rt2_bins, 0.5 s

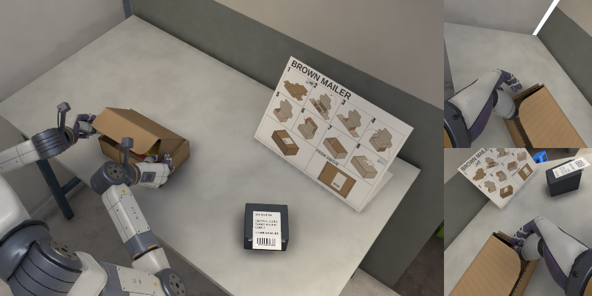R 539 -20 115, 70 50 -51, 43 -87 -25, 2, tips 15 38 124, 24 54 125, 6 56 125, -10 43 56, -22 42 51. L 512 202 122, 77 -37 -52, -28 -93 25, 41, tips 15 -19 124, 23 -75 125, 6 -75 125, -10 -40 66, -21 -39 59. Base. Camera -1 -675 1219, 48 38 -79, 63 -78 0

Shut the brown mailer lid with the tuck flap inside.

0 128 128 128 128 128 128 255 128 128 128 128 128 128 128 128 128 128 128 128 128 128 128 118 169 152 136 135 114 146 128 128 128 128 128 128 128 128 128 128 128 128 128 128 128 128 128 128
